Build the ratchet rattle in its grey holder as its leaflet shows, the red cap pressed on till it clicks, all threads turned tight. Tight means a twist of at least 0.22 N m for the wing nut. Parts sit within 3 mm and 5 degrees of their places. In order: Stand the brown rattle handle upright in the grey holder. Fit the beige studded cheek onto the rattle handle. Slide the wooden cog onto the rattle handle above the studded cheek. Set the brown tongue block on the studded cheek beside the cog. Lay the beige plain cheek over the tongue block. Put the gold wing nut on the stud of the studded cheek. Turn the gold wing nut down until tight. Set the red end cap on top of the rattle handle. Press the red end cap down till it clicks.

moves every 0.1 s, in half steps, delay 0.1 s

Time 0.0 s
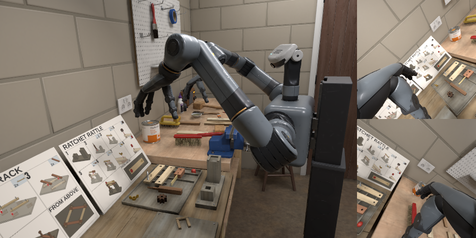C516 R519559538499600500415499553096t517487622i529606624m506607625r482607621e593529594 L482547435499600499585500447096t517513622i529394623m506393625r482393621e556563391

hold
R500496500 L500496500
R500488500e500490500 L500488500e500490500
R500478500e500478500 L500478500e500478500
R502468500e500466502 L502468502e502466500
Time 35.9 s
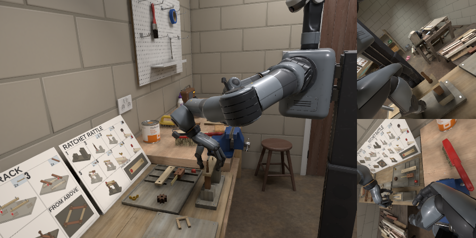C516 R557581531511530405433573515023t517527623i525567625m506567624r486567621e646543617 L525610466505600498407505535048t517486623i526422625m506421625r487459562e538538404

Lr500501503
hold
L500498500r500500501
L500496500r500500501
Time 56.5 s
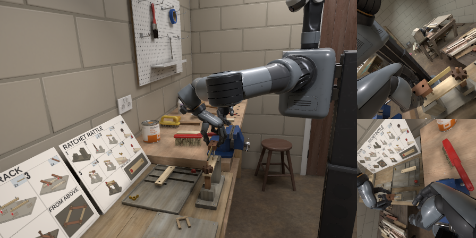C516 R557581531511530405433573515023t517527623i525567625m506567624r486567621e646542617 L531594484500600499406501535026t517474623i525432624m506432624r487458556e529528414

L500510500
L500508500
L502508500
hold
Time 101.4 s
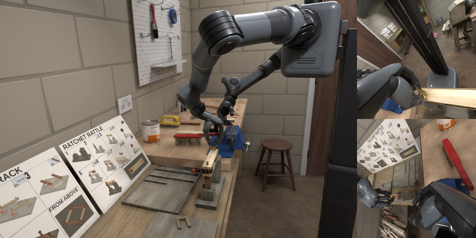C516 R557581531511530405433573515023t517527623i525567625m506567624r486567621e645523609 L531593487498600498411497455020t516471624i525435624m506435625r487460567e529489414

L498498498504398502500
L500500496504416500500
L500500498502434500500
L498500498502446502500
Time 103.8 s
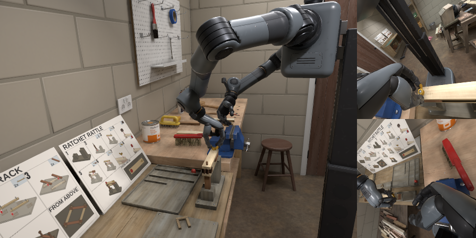C516 R557581531511530405433573515023t517527623i525567625m506567624r486567621e645524609 L532597487499600500400499510020t517472624i525435624m506435625r487460567e524496425

L502500496496620500500i500501501
L500500496496620500500e482512566
L502502496498622500500
L501502494498622500500t499499500i500501500e487490551
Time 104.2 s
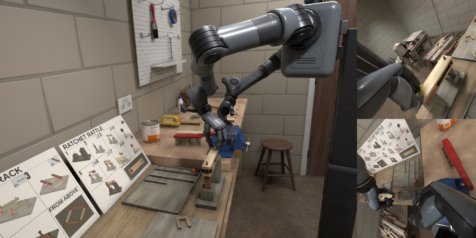C516 R557581531511530405433573515023t517527623i525567625m506567624r486567621e645524609 L532597487499600499445500584020t517472623i525435625m506435625r487460567e520499438

L499500494498620500500
L497500494498620500500t499498500i500501499
L500498496500596500500e497490516
L502492498500512500500
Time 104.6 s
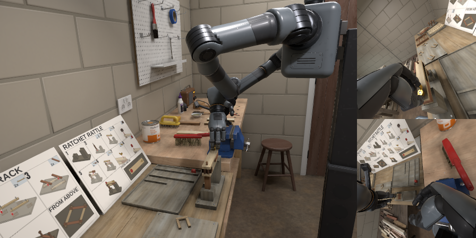C516 R557581531511530405433573515023t517527623i525567625m506567624r486567621e645524609 L532597486498600499524502597020t517472624i525435625m506435625r487460567e519496444

L502484502502426502500
L500480504502386502500t500498500
L501482506502378502500t501500500i500499500
L499490506502378502500
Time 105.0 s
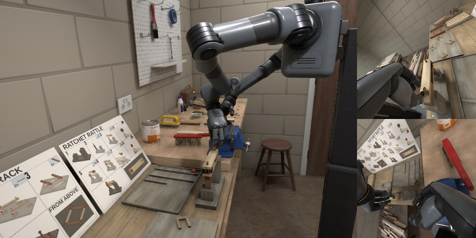C516 R557581531511530405433573515023t517527623i525567625m506567624r486567621e645524609 L532593486497600499459500591018t516470623i525436624m506435625r487460567e520496439

L500496504502376500500
L500498502502378500500t500501500
L498500502502378500500
L496500502502376502500e528476427
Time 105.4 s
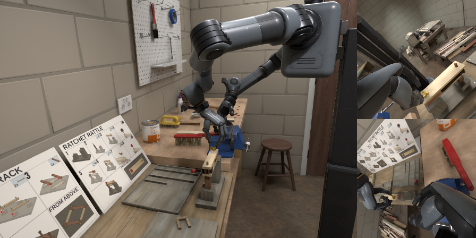C516 R557581531511530405433573515023t517527623i525567625m506567624r486567621e645524609 L532593487498600499403498526020t517471623i525435624m506435625r487460567e523495427

L496500500502376502500
L496500500504378502500
L496500500504382502500
L498498498504392500500
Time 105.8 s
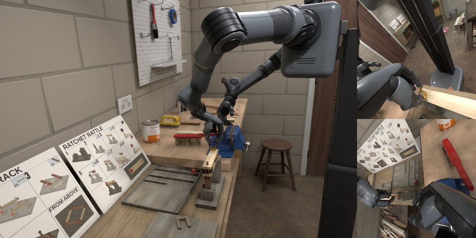C516 R557581531511530405433573515023t517527623i525567625m506567624r486567621e645524609 L531593487497600498419497442020t517471623i525435624m506435625r487460567e531488411

L498498498504410500500e534464457
L498500498502428502500
L498500500502442502500
L500500500502448500500
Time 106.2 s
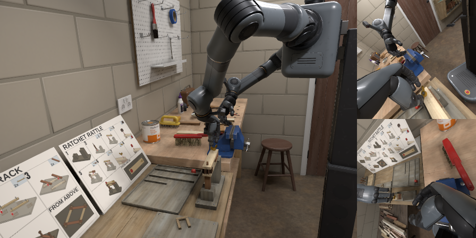C516 R557581531511530405433573515023t517527623i525567625m506567624r486567621e645524609 L531593487498600498462497407020t517471623i525435624m506435625r487460567e537483404

L500502498502454500500e528512471
L502506500502458500500
L504510498502458500500
L504510498502460500500
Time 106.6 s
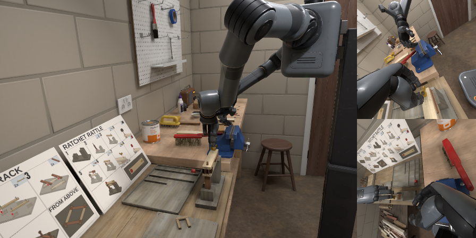C516 R557581531511530405433573515023t517527623i525567625m506567624r486567621e645524609 L531594487498600498494498400020t517471623i525435624m506435625r487460567e543487398

L502508498502472502500
hold
hold
hold
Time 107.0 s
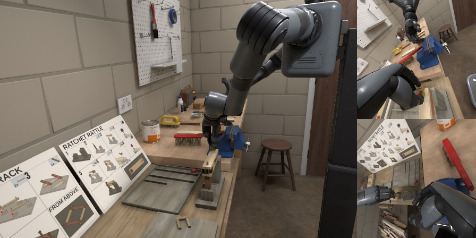C516 R557581531511530405433573515023t517527623i525567625m506567624r486567621e645524609 L531595486498600499507499400020t517471623i525435624m506435625r487460567e547491395

L498504500500516500500
L498508500500534500500e462476529
Re498500500 L496508500500542500500e461476536
L498508500498542500500
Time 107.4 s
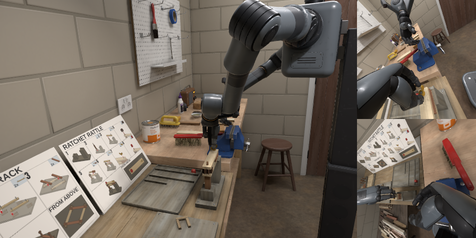C516 R557581531511530405433573515023t517527623i525567625m506567624r486567621e645524609 L531597486498600499487499401020t517471623i525435624m506435625r487460567e541488400

L502506502498544500500
L502502502498548500500
L504500502498550498500
L504498502498560498500
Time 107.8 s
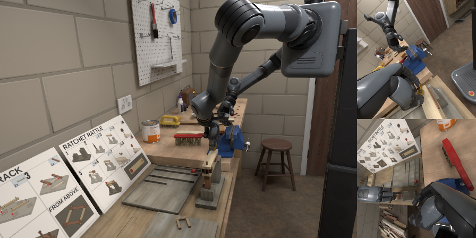C516 R557581531511530405433573515023t517527623i525567625m506567624r486567621e645523609 L531597487497600499454498411020t517472624i525435625m506435625r487460567e535486406

L502500502498574498500
L502500502498594498500t499499500i500501500
L502500502498610498500e460534564
L504500502498618498500
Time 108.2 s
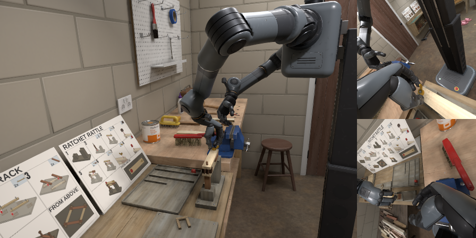C516 R557581531511530405433573515023t517527623i525567625m506567624r486567621e645524609 L532597487498600500409498458020t517472624i525435625m506435625r487460567e529493415

L504500500496620498500
L504500498496620500500i500501500e469524577
L502500498498620500500t499498500
L502500496498620500500
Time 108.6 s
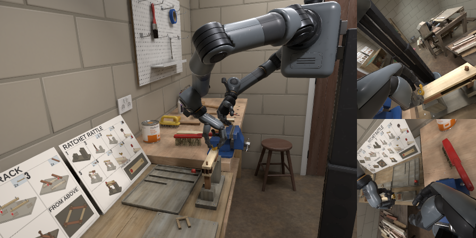C516 R557581531511530405433573515023t517527623i525567625m506567624r486567621e645523609 L532597487499600500410499544020t517472624i525435625m506435625r487460567e522498430

L502502496496620500500e485510558
L502502496496622500500e485496558
L499502494498622500500t500498499
L499500494498620500500i500501500e493490533
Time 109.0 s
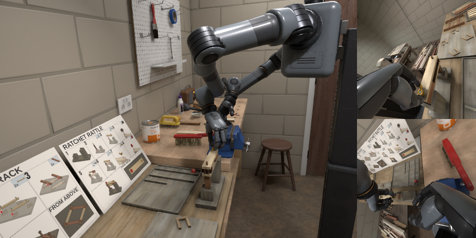C516 R557581531511530405433573515023t517527623i525567625m506567624r486567621e645524609 L532597486499600499478501598020t516472624i525435625m506435625r487460567e520498442

L499500494498616500500
L502494498500550500500
L502486500502454502500
L500482502502396502500t501498500i500501499
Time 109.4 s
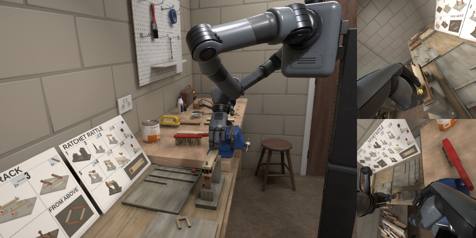C516 R557581531511530405433573515023t517527623i525567625m506567624r486567621e645524609 L533596486498600499509501600019t516471623i525436625m506435625r487460567e519497443

L501482506502380502500t501500500i500500499
L501488506502378502500i500499500
L500494504502378500500t500501500
L500498504502378500500
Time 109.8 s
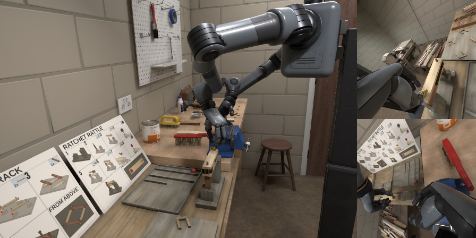C516 R557581531511530405433573515023t517527623i525567625m506567624r486567621e645524609 L532593487498600499429499571019t517470623i525435625m506435625r487460567e521497434

L498500502502378502500
L496500502502376502500e526476427
L496500502504378502500
L496500500504378502500
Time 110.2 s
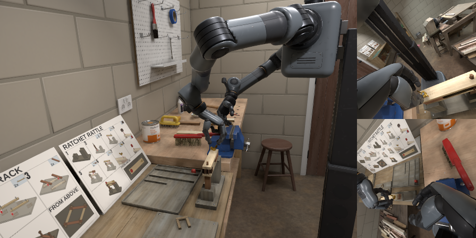C516 R557581531511530405433573515023t517527623i525567625m506567624r486567621e645523609 L532593487497600499401497490019t517471623i525435625m506435625r487460567e526493420

L498500498504378500500
L498498498504388500500e539462440
L498500498502402502500
L498500498502420502500
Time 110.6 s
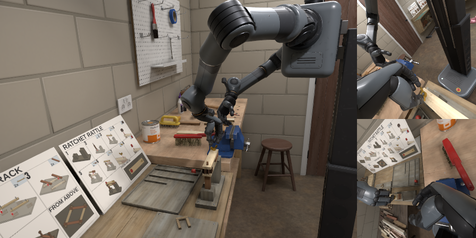C516 R557581531511530405433573515023t517527623i525567625m506567624r486567621e645524609 L531593487498600498438497422019t517471623i525435625m506435625r487460567e534485407

L498500498502436500500
L498500500502446500500
L500500500502452502500
L502498500502456502500e533514465
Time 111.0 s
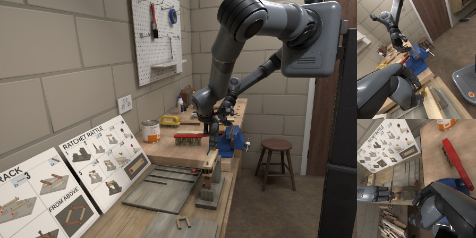C516 R557581531511530405433573515023t517527623i525567625m506567624r486567621e645524609 L531593487498600498476497403019t517471623i525435625m506435625r487460567e539483402

L504498500504458500500
L504500498502458500500
L502500498502466500500
R500500500
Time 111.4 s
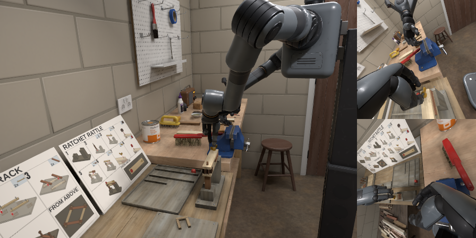C516 R557581531511530405433573515023t517527623i525567625m506567624r486567621e645524609 L531593486498600499505499400019t517471623i525435625m506435625r487460567e546489395

hold
hold
hold
hold
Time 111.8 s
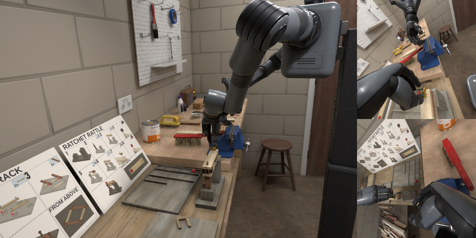C516 R557581531511530405433573515023t517527623i525567625m506567624r486567621e645524609 L531593486498600499507499400019t517471623i525435625m506435625r487460567e547489395

hold
hold
L500508500500486500500
L500516500500478500500
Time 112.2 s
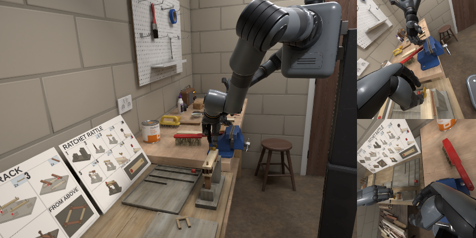C516 R557581531511530405433573515023t517527623i525567625m506567624r486567621e645524609 L531594487498600499510499401019t517471623i525435625m506435625r487460567e548491394

L502518498500500500500
L500512500500528502500e476488518
L496510502500542502500e462478529
L496508502500544500500e457470534
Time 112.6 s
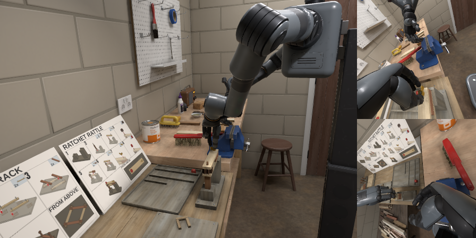C516 R557580531511530405433573515023t517527623i525567625m506567624r486567621e645523609 L531597486498600499497499400019t517471623i525435625m506435625r487460567e545491397

L498502502498542500500e459472534
L498498500498542500500
L502500500498544500500
L502500500498556500500
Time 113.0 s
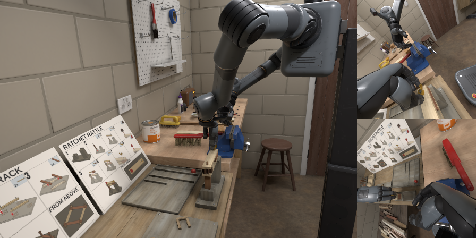C516 R557581531511530405433573515023t517527623i525567625m506567624r486567621e645523609 L531597487497600499466498406020t517471623i525435625m506435625r487460567e537486404

L502498500498570498500t499500500
L502498504498584498500
L502500504498592498500
L504500502498600498500
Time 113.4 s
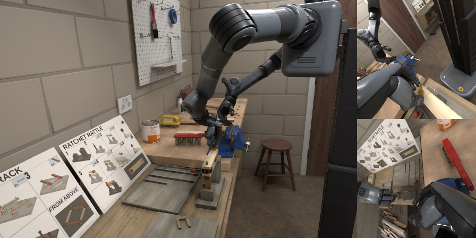C516 R557581531511530405433573515023t517527623i525567625m506567624r486567621e645523609 L531597487497600500420498440020t517472623i525434625m506435625r487460567e532491411

L504500500498608498500
L504500500496612498500i500502499
L504500500496614500500e467526575
L502500500496616500500
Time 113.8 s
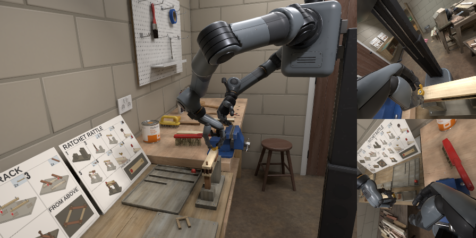C516 R557581531511530405433573515023t517527623i525567625m506567624r486567621e645523609 L532597487498600500401498516020t517472624i525435624m506435625r487460567e525498425

L502500498496614500500t499499500i500501500
L502500498496612500500
L502502496498612500500e487504551
L502502496498614500500e487492551
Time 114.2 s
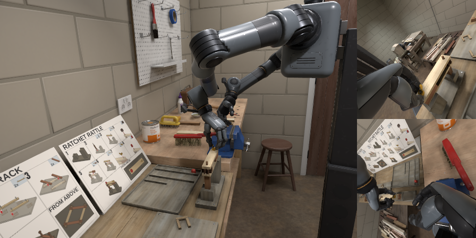C516 R557581531511530405433573515023t517527623i525567625m506567624r486567621e645523609 L533597487499600500446500584020t517472624i525435624m506435625r487460567e521501437

L502502496498614502500
L500502498498612500500t500498500
L500500498498602500500e495490516
L500492500500528500500
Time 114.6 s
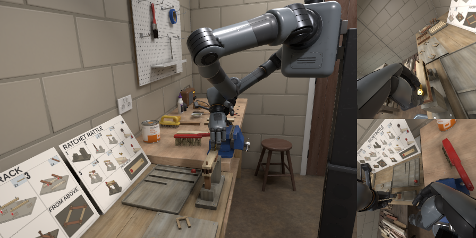C516 R557581531511530405433573515023t517527623i525567625m506567624r486567621e645523609 L533597486498600499524501597020t517472624i525435624m506435625r487460567e519499443

L502484502502438502500
L500482502502388502500
L498482504502378502500t500501500i500499500
L498486504502378500500t500501500
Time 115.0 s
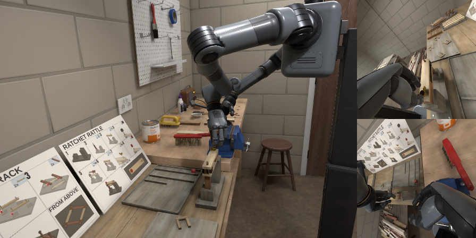C516 R557581531511530405433573515023t517527623i525567625m506567624r486567621e645523609 L533594487497600500463499593018t517471624i525436624m506435625r487460567e520498438

L500494502502378500500
L498498500502378500500
L496498500502376500500
L496498500502378500500
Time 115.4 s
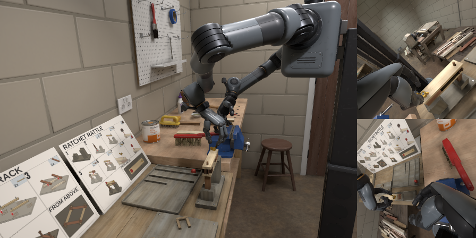C516 R557581531511530405433573515023t517527623i525567625m506567624r486567621e645523609 L532593487498600499404498529020t516471624i525435624m506435625r487460567e524497426

L496500500502378500500e532472429
L496500500502378502500
L496498498502380502500
L498498498504392500500
